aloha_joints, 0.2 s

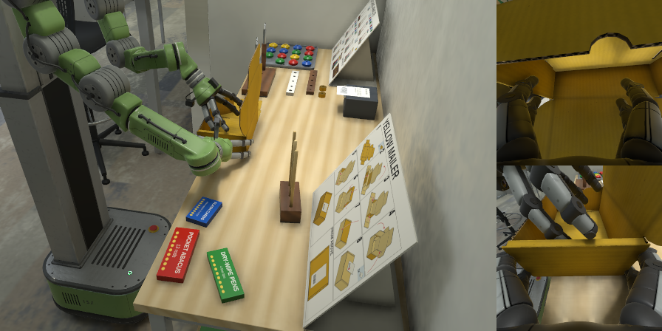R joints 15 10 42 20 102 -119 17, 526 -88 879, -2 91 -42, 100 2 0, 126, tips 18 -84 137, 18 83 140, -18 78 143, -18 -84 139. L joints -33 -17 32 94 5 -80 -44, 534 -18 930, 70 -13 -70, 19 98 1, 125, tips 18 71 147, 18 -70 147, -18 -72 146, -18 71 147. Torso joints 764. Base. Camera 800 -1158 1583, -15 80 -58, 98 19 2
[-0.583, -0.291, 0.565, 1.640, 0.085, -1.389, -0.773, 0.99, 0.018, 0.071, 0.147, 0.018, -0.070, 0.147, -0.018, -0.072, 0.146, -0.018, 0.071, 0.147, 0.255, 0.175, 0.740, 0.354, 1.776, -2.072, 0.305, 1.00, 0.018, -0.084, 0.137, 0.018, 0.083, 0.140, -0.018, 0.078, 0.143, -0.018, -0.084, 0.139, 0.764, 0.000, 0.000, 0.000]

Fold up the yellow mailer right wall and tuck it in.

[-0.595, -0.277, 0.563, 1.626, 0.074, -1.387, -0.750, 1.00, 0.018, 0.071, 0.147, 0.018, -0.080, 0.143, -0.018, -0.071, 0.146, -0.018, 0.070, 0.147, 0.246, 0.173, 0.734, 0.356, 1.762, -2.061, 0.303, 1.00, 0.018, -0.081, 0.139, 0.018, 0.072, 0.146, -0.018, 0.054, 0.150, -0.018, -0.054, 0.149, 0.764, 0.000, 0.000, 0.000]
